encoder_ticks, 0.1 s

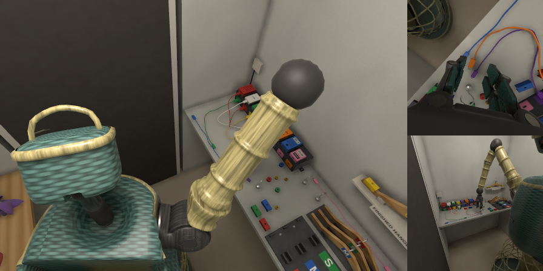R joints 158 26 -29 136 -43 -15 130, 428 -479 104, 0 -1 -100, 83 -56 1, 46. Torso joints 668. Base. Camera -158 -211 1180, 58 -6 -81, -2 -100 6
3843,2338,1723,3600,1562,1877,3523,46,668,0,0,2048

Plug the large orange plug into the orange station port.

3776,2328,1726,3602,1594,1942,3563,46,669,0,0,2048
